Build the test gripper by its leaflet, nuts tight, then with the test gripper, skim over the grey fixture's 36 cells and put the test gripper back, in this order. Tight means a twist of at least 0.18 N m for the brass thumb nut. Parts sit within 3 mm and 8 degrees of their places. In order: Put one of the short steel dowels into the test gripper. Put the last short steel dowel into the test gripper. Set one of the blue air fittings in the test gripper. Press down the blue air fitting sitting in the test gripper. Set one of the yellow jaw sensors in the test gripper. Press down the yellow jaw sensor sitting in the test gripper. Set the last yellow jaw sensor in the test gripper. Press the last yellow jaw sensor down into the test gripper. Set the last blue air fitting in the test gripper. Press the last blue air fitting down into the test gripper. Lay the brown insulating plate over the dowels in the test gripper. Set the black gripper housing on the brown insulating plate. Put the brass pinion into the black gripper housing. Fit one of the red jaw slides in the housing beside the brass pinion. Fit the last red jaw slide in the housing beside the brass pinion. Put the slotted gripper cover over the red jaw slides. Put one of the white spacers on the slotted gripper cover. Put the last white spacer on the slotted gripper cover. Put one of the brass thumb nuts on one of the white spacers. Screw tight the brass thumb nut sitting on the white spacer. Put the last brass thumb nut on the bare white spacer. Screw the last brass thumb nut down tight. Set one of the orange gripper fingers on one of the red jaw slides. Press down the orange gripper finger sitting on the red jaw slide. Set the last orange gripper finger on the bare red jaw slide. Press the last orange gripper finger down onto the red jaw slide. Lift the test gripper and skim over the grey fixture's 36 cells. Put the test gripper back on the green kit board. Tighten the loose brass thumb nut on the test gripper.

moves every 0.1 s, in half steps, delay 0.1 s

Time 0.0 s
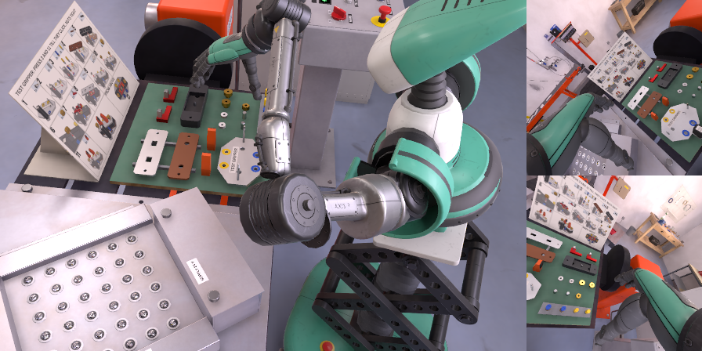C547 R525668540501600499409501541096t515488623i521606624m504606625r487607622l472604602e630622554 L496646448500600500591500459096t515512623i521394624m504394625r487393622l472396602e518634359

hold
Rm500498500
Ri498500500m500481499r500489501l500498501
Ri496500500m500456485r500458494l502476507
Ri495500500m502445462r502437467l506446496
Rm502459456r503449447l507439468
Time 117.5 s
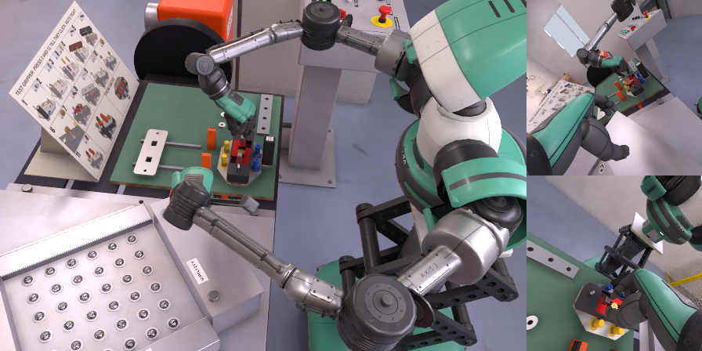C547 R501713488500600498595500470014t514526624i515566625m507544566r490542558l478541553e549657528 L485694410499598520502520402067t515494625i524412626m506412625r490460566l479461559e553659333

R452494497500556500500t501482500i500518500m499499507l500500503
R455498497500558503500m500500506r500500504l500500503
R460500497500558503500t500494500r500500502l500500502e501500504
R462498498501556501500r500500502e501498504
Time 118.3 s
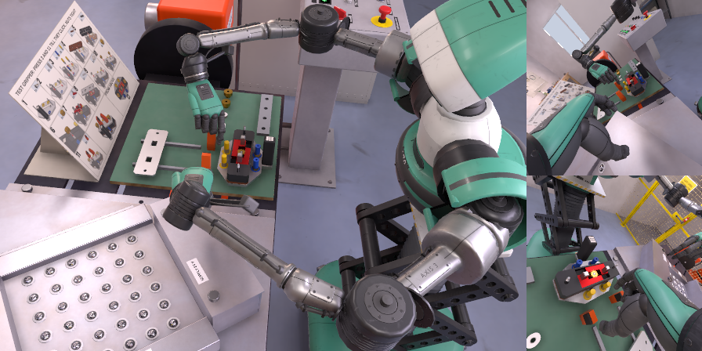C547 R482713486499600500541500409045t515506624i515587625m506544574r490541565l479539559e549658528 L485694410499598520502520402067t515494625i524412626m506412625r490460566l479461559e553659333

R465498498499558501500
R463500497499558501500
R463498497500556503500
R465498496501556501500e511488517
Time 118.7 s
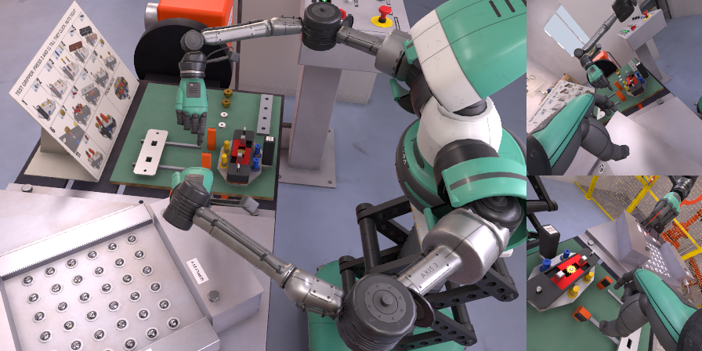C547 R474713486499600500499500400045t515506624i515587625m506544574r490540566l478540559e551658532 L485694410499598520502520402067t515494625i524412626m506412625r490460566l479461559e553659333

R465498498501556501500e511484514
R465498498499556501500e508486511
R463498497499556501500e507484507
R465502498500558500500
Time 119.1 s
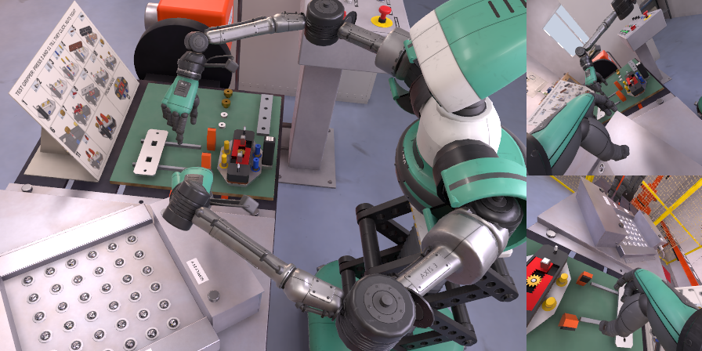C547 R466712485500600501458501409045t515506624i515587625m506544574r490540566l478540559e552655533 L485694410499598520502520402067t515494625i524412626m506412625r490460566l479461559e553659333

R463498497501558501500
R462498496500556503500
R462498496500556503500
R462500496500556500500e486468472
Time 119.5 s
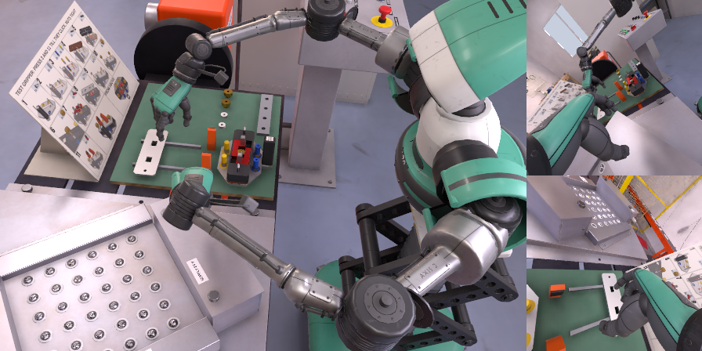C547 R458713485501600500424501435045t515506624i515587625m506544574r490540566l478540559e551651531 L485694410499598520502520402067t515494625i524412626m506412625r490460566l479461559e553659332

R459502496500556500500e479466459
R456506496501556501500
R458514497501556501500
R462524498501556501500e475508452
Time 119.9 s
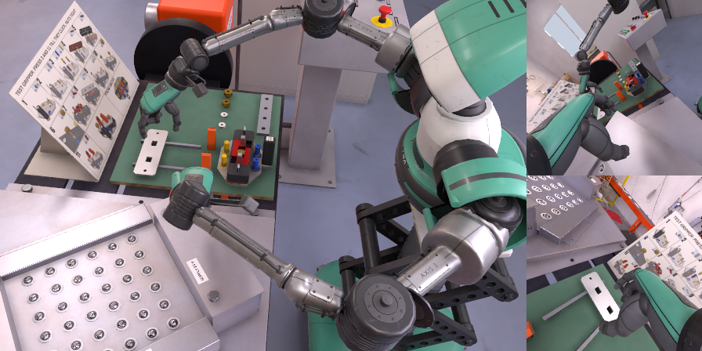C547 R449714484501600500404501471045t515506624i515587625m506544574r490540566l478540559e547646522 L485694410499598520502520402067t515494625i524412626m506412625r490460566l479461559e553659333

R473536498501552501500e479522462
R486544500501542501500e483522469
R496540501501524501500
R500528500
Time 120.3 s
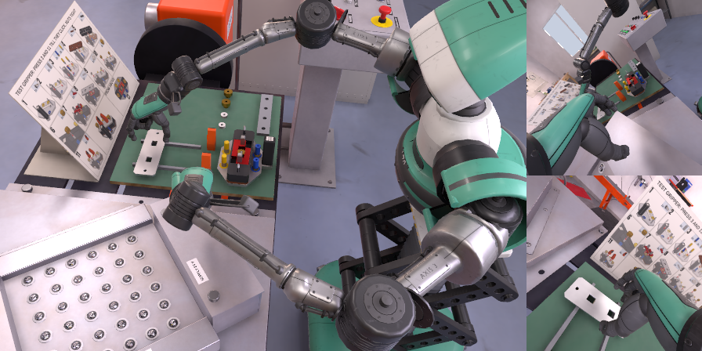C547 R444721483501600499400501505045t515506624i515587625m506544574r490540566l478540559e543650515 L485694410499598520502520402067t515494625i524412626m506412625r490460566l479461559e553659333

R503516497
R501504499501500499500
hold
R501500501500500500500
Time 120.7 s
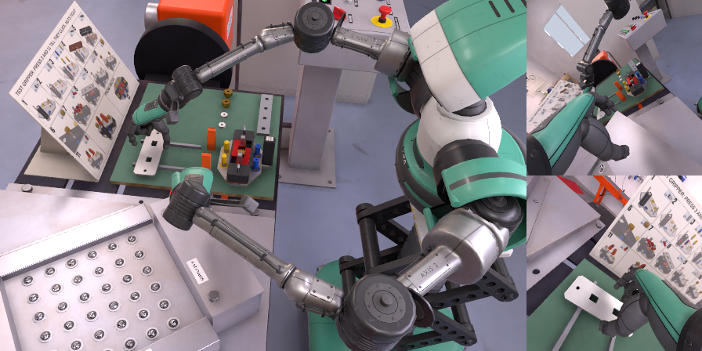C547 R444724483501600500400501507045t515506624i515587625m506544574r490540566l478540559e543651514 L485694410499598520502520402067t515494625i524412626m506412625r490460566l479461559e553659333

hold
hold
hold
R500508500
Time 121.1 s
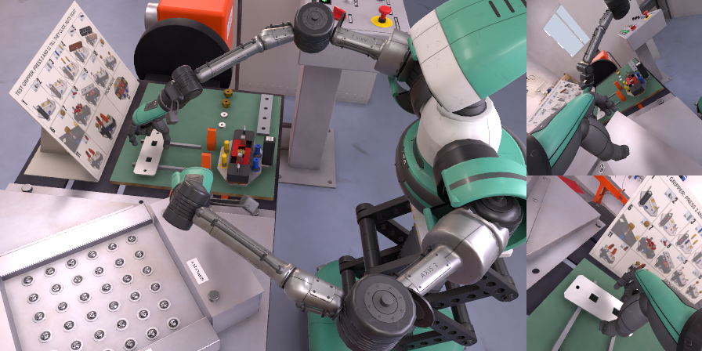C547 R444724483501600500400501507045t515506624i515587625m506544574r490540566l478540559e543651515 L485694410499598520502520402067t515494625i524412626m506412625r490460566l479461559e553659333

R499516501
R500524503
R500526503t500502500i500497500
R499522501t500505500i500495500
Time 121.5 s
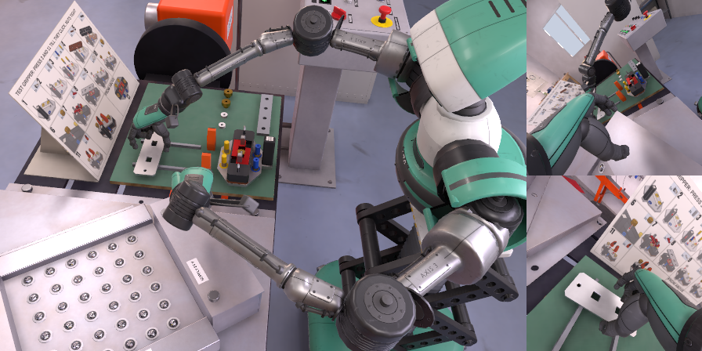C547 R444729484501600500400501507044t515506624i515587625m506544574r490540566l478540559e543654514 L485694410499598520502520402067t515494625i524412626m506412625r490460566l479461559e553659333

R500516500i500495500
R500508500499500501500t500504500i500495500
Rt500499500i500495500
Ri500495500
